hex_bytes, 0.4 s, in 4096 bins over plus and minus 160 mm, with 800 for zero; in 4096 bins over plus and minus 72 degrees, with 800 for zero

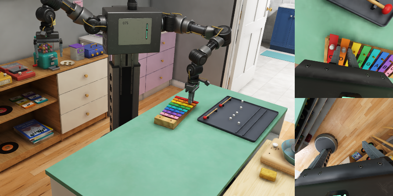R -492 541 1569, 0 100 0, -95 0 -30, 110. L 312 846 1715, 0 100 0, -49 0 -87, 23. Base. Camera 1688, 2 44 90, 100 -5 0

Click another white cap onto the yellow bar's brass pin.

8008008008008008000007FF7FB7C3800800800BEC800800800
